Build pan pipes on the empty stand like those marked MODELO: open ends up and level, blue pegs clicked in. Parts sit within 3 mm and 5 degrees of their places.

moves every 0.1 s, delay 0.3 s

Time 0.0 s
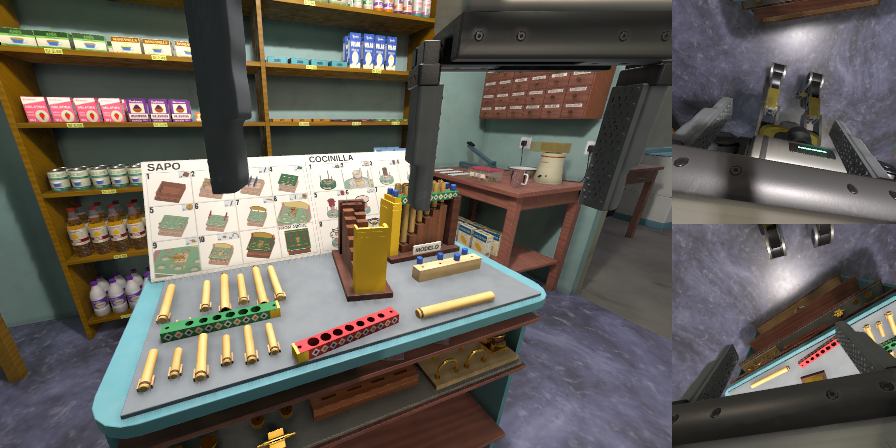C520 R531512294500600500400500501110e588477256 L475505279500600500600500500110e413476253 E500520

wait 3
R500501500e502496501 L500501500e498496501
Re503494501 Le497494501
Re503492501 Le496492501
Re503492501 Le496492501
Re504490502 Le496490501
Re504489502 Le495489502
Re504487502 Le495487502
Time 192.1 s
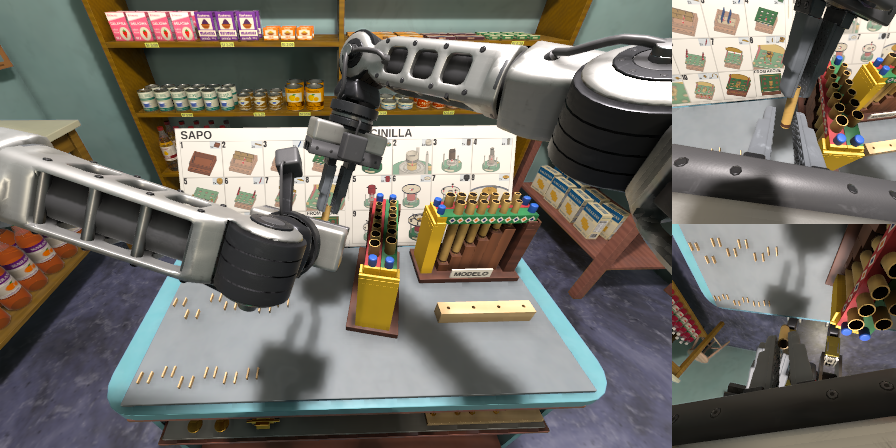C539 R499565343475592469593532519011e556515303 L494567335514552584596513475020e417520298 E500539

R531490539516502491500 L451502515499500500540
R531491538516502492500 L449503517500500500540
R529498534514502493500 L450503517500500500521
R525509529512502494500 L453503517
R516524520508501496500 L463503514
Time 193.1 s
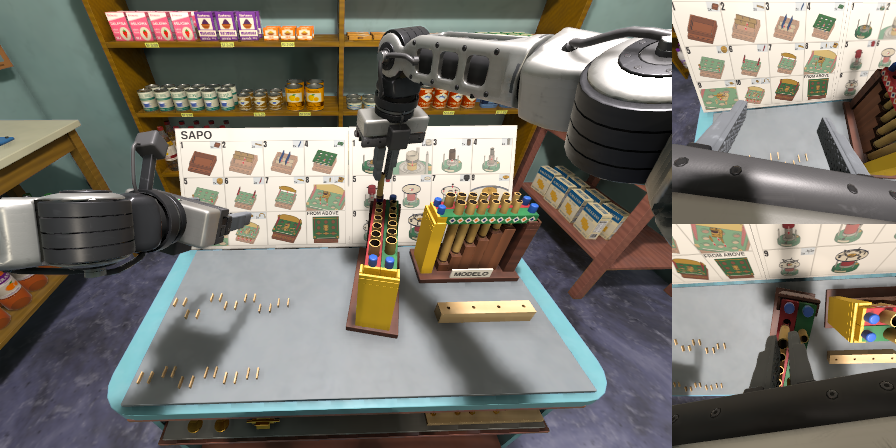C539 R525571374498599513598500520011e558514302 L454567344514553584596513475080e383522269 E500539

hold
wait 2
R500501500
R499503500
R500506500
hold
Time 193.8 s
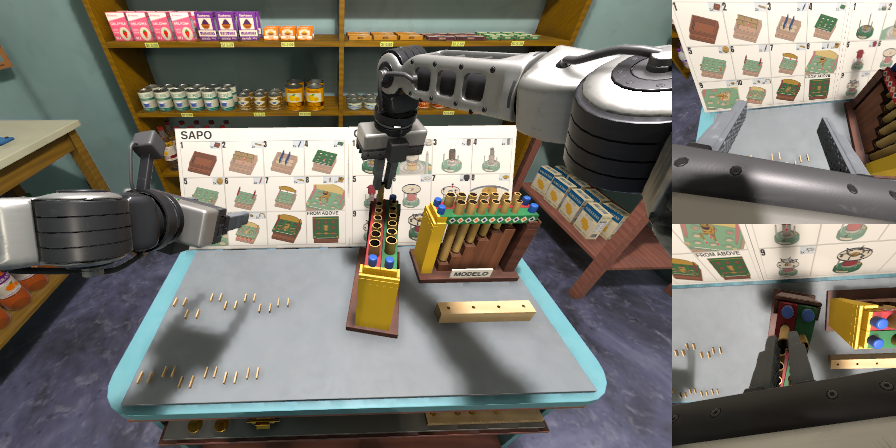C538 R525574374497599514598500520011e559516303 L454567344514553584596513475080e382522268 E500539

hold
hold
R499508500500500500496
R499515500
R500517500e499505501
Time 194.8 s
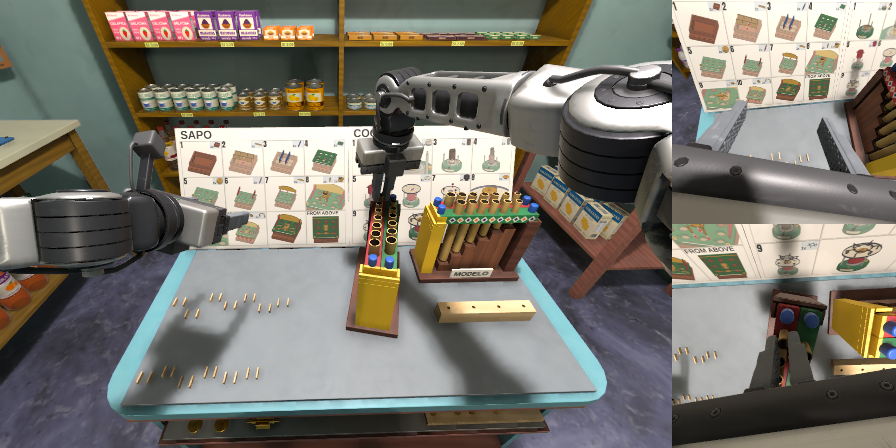C539 R525582374497599514598500520021e559519303 L454567344514553584596513475080e382522268 E500539

R500490499
R500480497
R500470488
R500465476500499500540
R500464465500500500540
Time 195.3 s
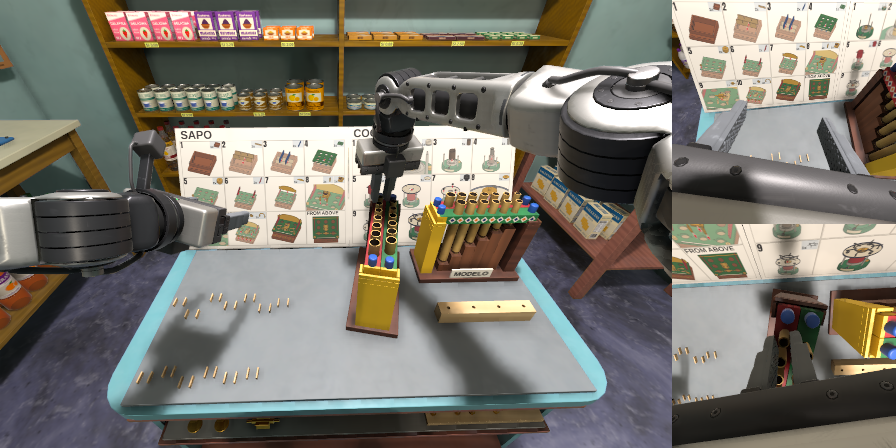C539 R525581374498599513598500520015e559518303 L454567344514553584596513475080e382522268 E500539

R500467460500500500540
R500475466500500500525
R500484477
R500493489
R500498497
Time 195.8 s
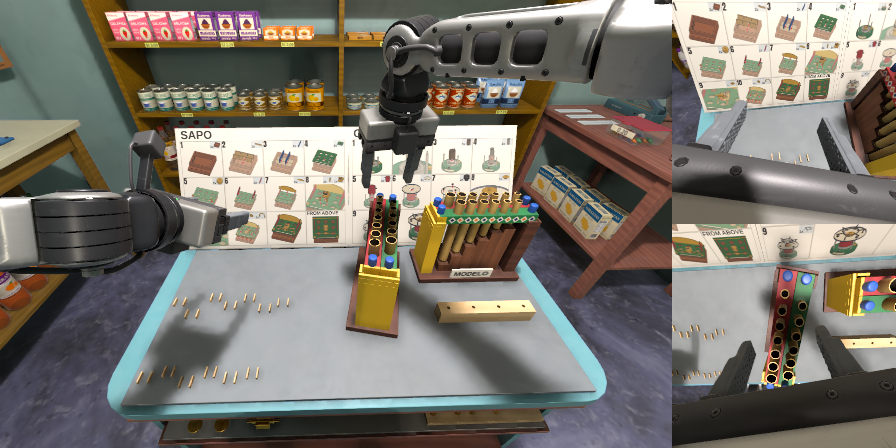C538 R525563360498599514598499521071e572503297 L454567344514553584596513475080e382522268 E500539

hold
hold
hold
hold
hold
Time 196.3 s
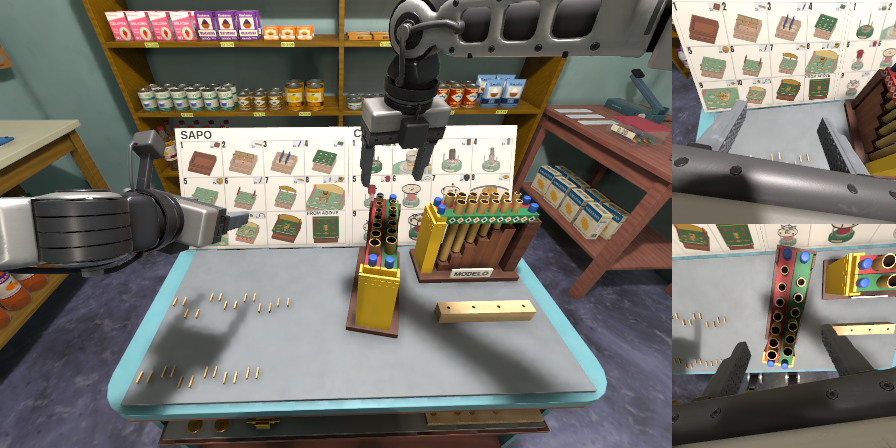C539 R525559354498599514598499520080e576499294 L454567344514553584596513475080e382522268 E500539

hold
hold
hold
hold
hold
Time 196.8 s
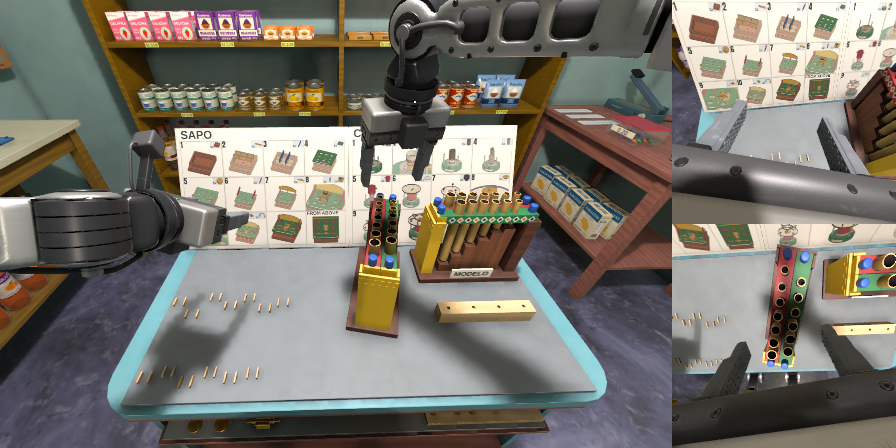C538 R525559354498599514598499520080e576499295 L454567344514553584596513475080e382522268 E500539

done
